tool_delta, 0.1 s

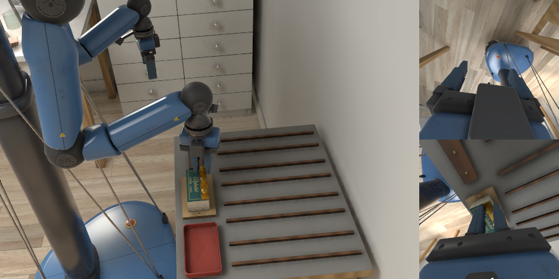R -60 805 804, 0 100 0, 98 0 -18, 21. L -249 789 1281, 0 100 0, 29 0 -96, 94. Base. Camera 880, -3 66 75, 100 5 0

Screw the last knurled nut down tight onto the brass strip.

R500500500500500441500 L500500500 B500500500
